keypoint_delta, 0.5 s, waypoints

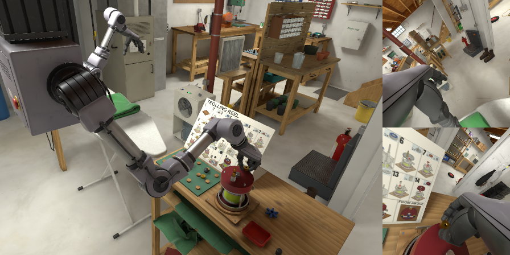R 272 645 800, -1 100 1, 99 1 16, 16, tips 15 31 124, 22 62 125, 5 62 125, -11 41 59, -27 38 54. L -309 390 1478, 0 100 0, -73 0 -68, 96, tips 15 12 123, 26 -105 124, 5 -106 125, -16 -106 122, -40 -102 103. Base. Camera 805, 4 51 86, 100 -7 0

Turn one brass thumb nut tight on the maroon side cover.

R500499502515501525489500469t500500500i500500499m500500499r500501499l500501499 L500500500t500500500 B500500500
